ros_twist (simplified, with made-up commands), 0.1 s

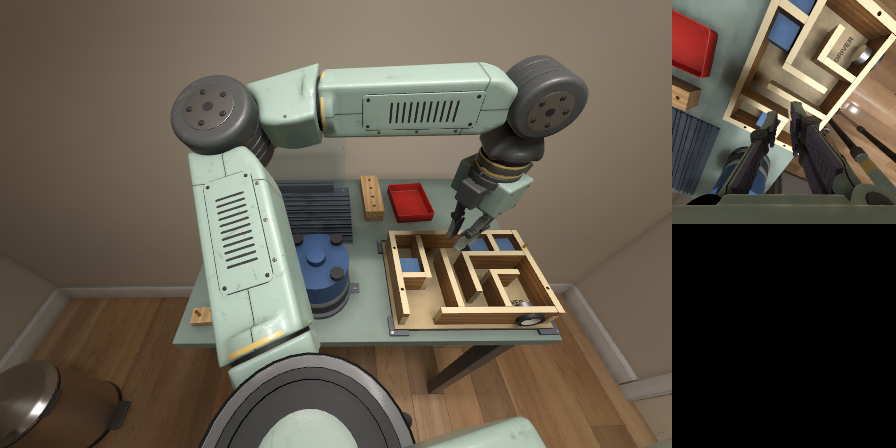R 474 -312 168, 0 -1 -100, -96 -29 0, 16. Base. Head -14 49. Camera 232 -19 543, 64 -16 -75, -24 -97 0

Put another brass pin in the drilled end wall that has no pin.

twist: {linear: {x: 0.009, y: 0.248, z: 0.019}, angular: {x: 0.00, y: 0.00, z: 0.00}}
gripper: {position: 0.016}
cmd_vel: {linear: {x: 0.000, y: 0.000}, angular: {z: 0.00}}
head: {pan: 0.00, tilt: 0.00}
